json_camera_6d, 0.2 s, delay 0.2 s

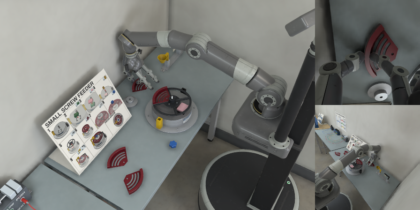R -125 -140 2013, 8 71 70, 87 29 -39, 9, tips 0 -18 176, 30 125 157, 0 14 179, -30 122 159. Base. Camera 1415, 0 -68 -74
{"arm": {"position": [-0.125, -0.140, 2.013], "rotation": [0.481, -0.644, 0.595, 0.873, 0.289, -0.393], "gripper": 0.009, "thumb": [0.000, -0.018, 0.176], "index": [0.030, 0.125, 0.157], "middle": [0.000, 0.014, 0.179], "ring": [-0.030, 0.122, 0.159]}, "base": [0.000, 0.000, 0.000]}

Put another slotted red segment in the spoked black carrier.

{"arm": {"position": [-0.123, -0.145, 2.006], "rotation": [0.477, -0.643, 0.599, 0.875, 0.281, -0.395], "gripper": 0.000, "thumb": [0.000, -0.006, 0.171], "index": [0.030, 0.114, 0.165], "middle": [0.000, -0.005, 0.170], "ring": [-0.030, 0.113, 0.167]}, "base": [0.000, 0.000, 0.000]}
